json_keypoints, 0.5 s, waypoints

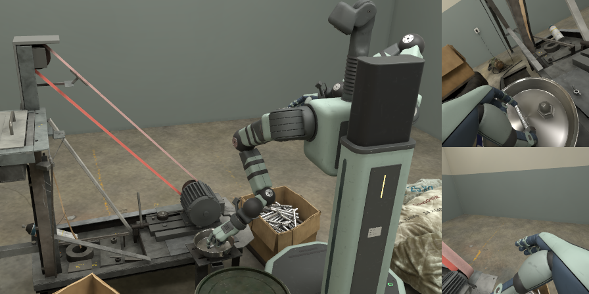R 454 -18 494, 7 76 -65, 99 -10 -1, 81, tips 13 -10 103, 18 89 104, 3 90 105, -11 90 102. L 186 394 106, 34 10 -94, 25 -97 -2, 35, tips 12 -6 105, 13 -71 105, 5 -38 53, -8 -36 47. Camera -1194 868 1130, 87 -30 -40, -32 -95 3
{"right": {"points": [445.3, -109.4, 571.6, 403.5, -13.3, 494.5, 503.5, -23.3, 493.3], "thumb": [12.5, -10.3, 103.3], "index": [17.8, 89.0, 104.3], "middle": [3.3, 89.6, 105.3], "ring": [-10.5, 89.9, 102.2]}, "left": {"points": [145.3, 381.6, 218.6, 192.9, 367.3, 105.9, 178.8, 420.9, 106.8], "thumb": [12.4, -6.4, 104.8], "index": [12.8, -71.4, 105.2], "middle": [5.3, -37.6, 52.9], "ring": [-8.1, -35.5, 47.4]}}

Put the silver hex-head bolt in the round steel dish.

{"right": {"points": [445.2, -109.4, 571.6, 403.3, -13.2, 494.6, 503.4, -23.3, 493.4]}, "left": {"points": [145.1, 381.2, 225.2, 193.1, 365.9, 112.5, 177.8, 422.1, 113.4], "thumb": [12.4, -4.3, 104.8], "index": [12.5, -73.6, 105.2], "middle": [5.3, -37.6, 52.8], "ring": [-8.1, -35.1, 47.3]}}
